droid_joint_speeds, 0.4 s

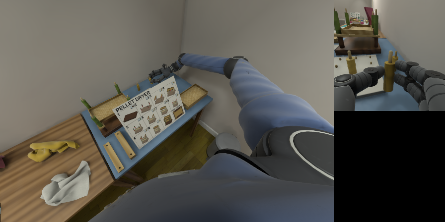R joints 73 39 -91 59 -39 66 124, 931 -169 871, -10 96 -25, 99 11 2, 17, tips 0 -20 176, 15 20 178, -15 19 178. Torso joints 674. Base. Camera 128 -31 1481, 57 -20 -80, -33 -94 0

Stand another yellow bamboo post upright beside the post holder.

[-0.18, -0.16, 0.07, -0.41, 0.09, 0.43, -0.02, 0.99, 0.000, 0.000, 0.000, 0.000, 0.000, 0.000, 0.000, 0.000, 0.000, 0.000, 0.000, 0.000, 0.000]
